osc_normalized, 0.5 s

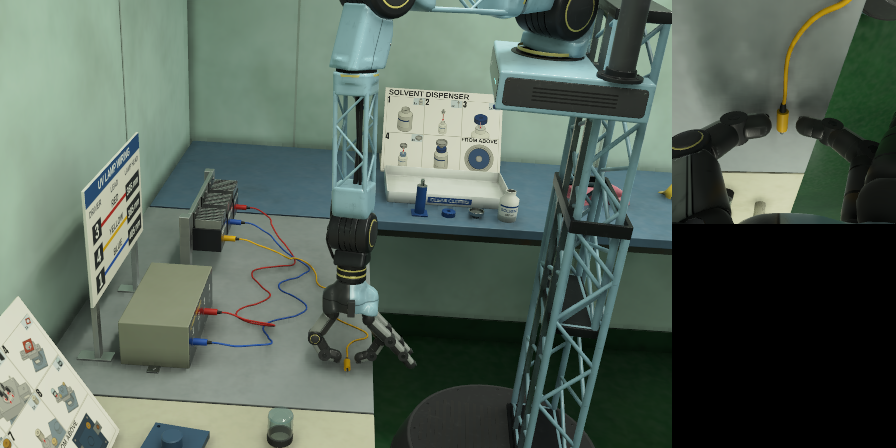R 410 461 15, -5 16 -99, -99 -16 3, 25, tips 0 -26 157, 30 124 157, 0 23 160, -30 125 157. Camera 289 1747 898, 12 -91 -41, -99 -15 6

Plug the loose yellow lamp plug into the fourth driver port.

[0.001, 0.000, -0.075, 0.000, 0.000, 0.000, 0.84, 0.000, 0.025, 0.002, 0.000, 0.000, 0.000, 0.000, -0.040, 0.004, 0.000, 0.000, 0.000]
